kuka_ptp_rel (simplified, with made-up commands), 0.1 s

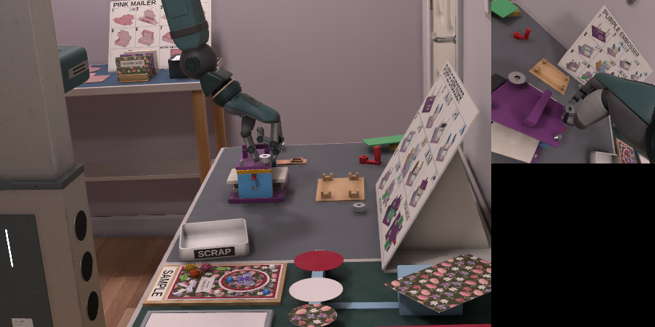R joints 95 46 122 -27 0, 33 -500 101, -1 -3 -100, -8 -100 4, 11, tips 15 28 124, 15 63 125, 7 45 63. Torso joints 755. Base. Camera -1553 -800 591, 93 20 -30, 19 -98 -8

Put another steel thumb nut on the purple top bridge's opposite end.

PTP_REL {A1 0.00, A2 0.09, A3 -0.05, A4 -0.03, A5 0.00}
GRIP(9.9)
SET_thumb({thumb_x -1.2, thumb_y -7.8, thumb_z 1.2})
SET_index({index_x -0.8, index_y 8.0, index_z 2.4})
